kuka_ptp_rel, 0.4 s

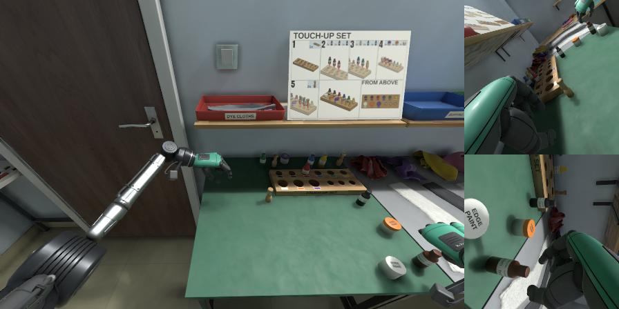R joints 64 115 -96 128 -1 -42 51, 342 -568 843, 9 -70 -71, 99 12 0, 23, tips 15 21 124, 15 73 125, 6 44 74, -10 41 66, -22 39 60. L joints 52 20 -32 69 92 -72 -67, 582 35 868, 5 -43 -90, -11 89 -43, 21, tips 15 -22 124, 15 -71 125, 6 -44 75, -10 -40 66, -22 -39 59. Torso joints 230. Base. Head 0 28. Camera 154 0 1296, 81 0 -59, 0 -100 0

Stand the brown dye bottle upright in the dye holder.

R: PTP_REL {A1 -0.24, A2 -1.37, A3 -1.13, A4 -1.37, A5 -1.52, A6 0.41, A7 0.97}
L: GRIP(20.8)
